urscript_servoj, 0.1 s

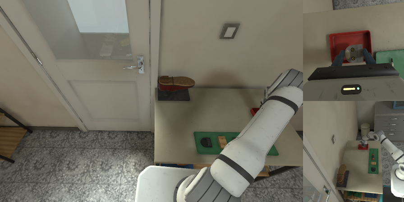R joints 42 63 72 -34 32 72, 559 -532 71, 2 -41 -91, -100 -5 1, 58. Torso joints 594. Base. Head 5 50. Camera 0 155 820, 64 5 -77, 8 -100 0
servoj([0.7263, 1.1051, 1.2525, -0.5917, 0.5619, 1.2623])
rq_move(120)
set_torso([0.594])
set_base([0.000, 0.000, 0.0000])
set_head([0.0807, 0.8799])

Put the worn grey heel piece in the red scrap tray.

servoj([0.7286, 1.1232, 1.2369, -0.6085, 0.5606, 1.2814])
rq_move(133)
set_head([0.0815, 0.8772])
